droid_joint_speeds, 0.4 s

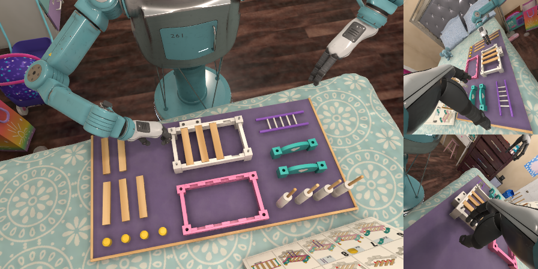R joints 76 50 -56 104 98 -75 -45, 518 -174 87, 1 0 -100, -1 100 0, 34, tips 15 22 124, 24 71 125, 6 72 126. L joints 98 77 -48 105 113 -88 -23, 488 341 288, 0 0 -100, -54 84 0, 96, tips 15 12 123, 24 -105 124, 6 -106 125. Torso joints 122. Base. Camera 916 -65 876, -45 5 -89, 18 98 -3

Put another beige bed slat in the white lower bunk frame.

[-0.19, 0.56, 0.14, -0.17, 0.39, -0.10, -0.71, 0.64, 0.000, 0.000, 0.000, 0.000, 0.000, 0.000, 0.000, 0.000, 0.000, 0.00, 0.00, 0.00, 0.00, 0.00, 0.00, 0.00, 0.00, 0.000, 0.000, 0.000, 0.000, 0.000, 0.000, 0.000, 0.000, 0.000, 0.000, 0.000, 0.000, 0.000]
